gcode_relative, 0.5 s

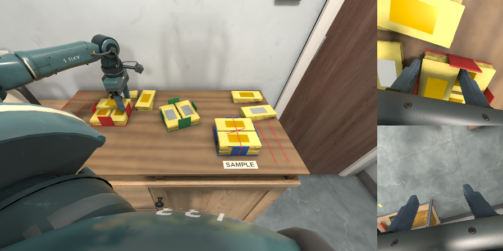R 252 -399 1039, 1 0 -100, 87 50 1, 76. L 368 547 898, -1 0 -100, -82 -58 1, 66. Base. Head 35 45. Camera 96 47 1277, 58 41 -71, 57 -82 0

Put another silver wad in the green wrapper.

T2 G91 G1 X17.1 Y11.0 Z43.7 A0.1 B0.0 C1.5 S76.2
